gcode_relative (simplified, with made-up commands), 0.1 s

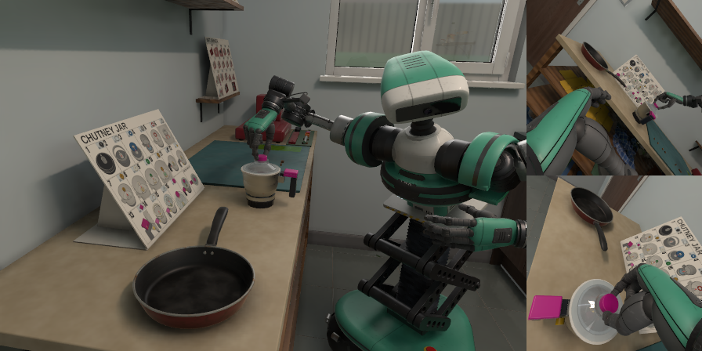R 561 -252 957, 1 -1 -100, 97 25 1, 15, tips 14 25 124, 15 67 125, 6 45 63, -10 43 56, -22 42 51. L 377 228 904, -5 -100 -4, -100 5 2, 96, tips 15 22 118, 21 -115 119, 4 -116 120, -13 -116 117, -28 -112 96. Base. Camera 1180 597 1244, -57 -76 -32, -81 59 3

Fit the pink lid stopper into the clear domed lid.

T1 G91 G1 X0.0 Y0.0 Z0.0 A0.0 B0.0 C0.0 S15.3
T1 M100 (thumb) -1.0 -1.2 0.0
T1 M100 (index) 0.0 2.1 0.0
